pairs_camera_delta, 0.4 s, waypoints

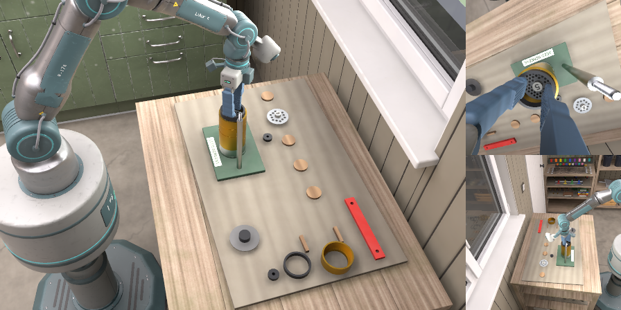R 5 -143 1412, -4 71 70, 40 -63 66, 31. Base. Camera 1182, 0 -64 -77

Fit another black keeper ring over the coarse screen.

position x=+0 y=+7 z=+8 rotation rx=+1.7 ry=+0.7 rz=-0.6 grip=+6 | base forward=+0 left=+0 turn_left=+0.0
